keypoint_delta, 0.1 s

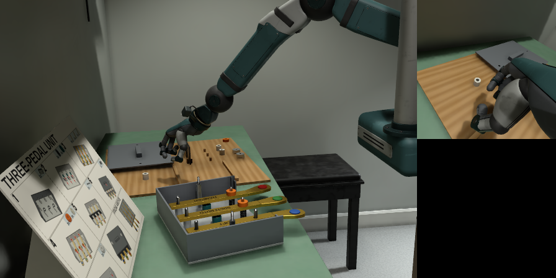R -132 408 1259, -35 90 -27, -60 0 80, 17, tips 17 24 106, 17 69 107, 6 44 74. Base. Camera 1261, -1 27 96, 100 4 0

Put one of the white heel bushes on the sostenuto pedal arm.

R487516536471488502482488499t500500500i500500500m500500500 B500500500
